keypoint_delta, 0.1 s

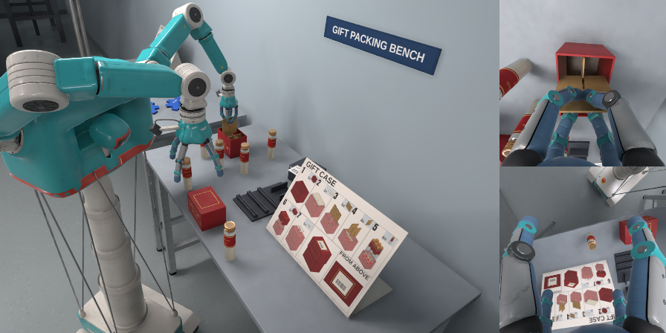R -118 500 752, 0 100 0, 48 0 88, 126, tips 0 -73 123, 72 0 123, 0 72 123, -72 0 123. L -68 762 1522, 4 100 -3, 17 3 99, 3, tips 0 8 123, 8 0 123, 0 -9 123, -8 0 124. Base. Camera 916, 2 56 83, 100 -4 0

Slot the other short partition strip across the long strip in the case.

R500500500t500500500m500500500 L500499500500500495502500504t500493496i492502496m499508496r510502495 B500500500
